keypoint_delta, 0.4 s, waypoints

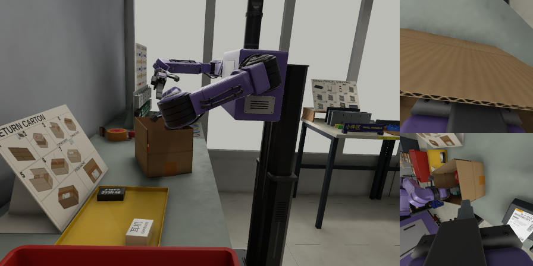R -198 169 1329, 6 71 -70, -32 68 66, 0. L -96 346 1058, 1 100 -1, 40 -1 -92, 51. Base. Camera 438, 1 25 97, 100 -5 0

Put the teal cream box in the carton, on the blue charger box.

R500500500 L502519499502501488491500514 B500500500
